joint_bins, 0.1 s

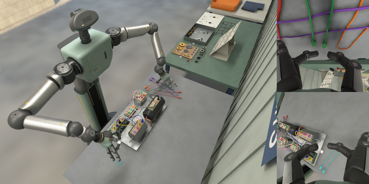R joints 81 85 -87 116 -47 10 -168, 521 -322 249, 40 49 -77, 42 -85 -32, 22, tips 0 -21 129, 23 101 131, 0 19 130, -23 103 129. L joints 82 67 -125 106 -50 -43 98, 454 495 28, 28 41 -87, -88 47 -6, 21, tips 0 20 129, 23 -101 131, 0 -18 131, -23 -103 129. Torso joints 819. Base. Camera 905 -640 1247, -38 54 -75, 84 55 -4

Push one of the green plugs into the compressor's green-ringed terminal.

128 128 128 128 128 128 128 44 128 128 128 128 128 128 128 128 128 128 128 128 121 127 133 125 132 127 125 42 128 128 128 128 128 128 128 128 128 128 128 128 128 128 128 128
